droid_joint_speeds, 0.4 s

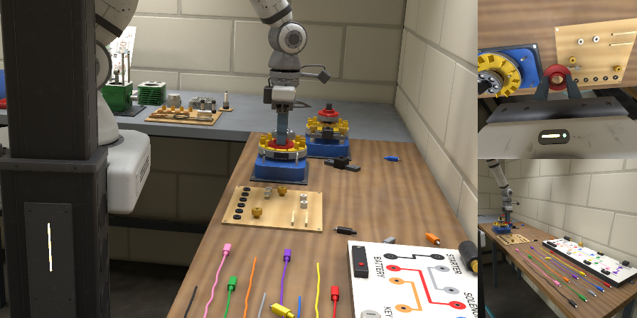R joints 74 25 122 -1 33 24, 175 -420 124, -1 0 -100, -99 14 1, 33. Torso joints 548. Base. Camera -1195 -299 473, 96 -2 -28, -1 -100 4

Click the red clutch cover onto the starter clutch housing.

[-0.41, 0.01, -0.37, 0.00, 0.35, 0.41, 0.80, 0.000, 0.000, 0.000, 0.000]
